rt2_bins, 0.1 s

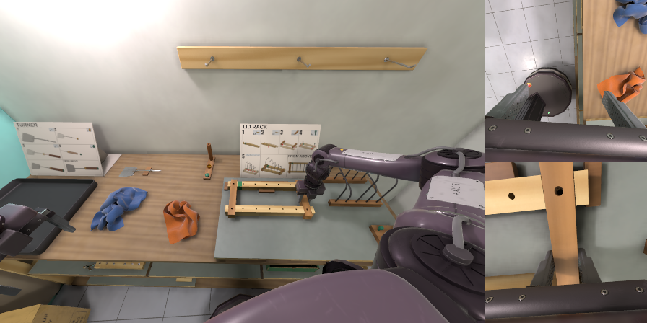R 400 -467 46, 0 0 -100, -41 -91 0, 32. L 398 326 326, 0 0 -100, 84 -54 0, 110. Base. Camera 129 -32 719, 65 -28 -70, -39 -92 0

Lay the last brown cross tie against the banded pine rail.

0 128 128 128 128 128 128 138 128 128 128 128 128 128 0 128 128 128
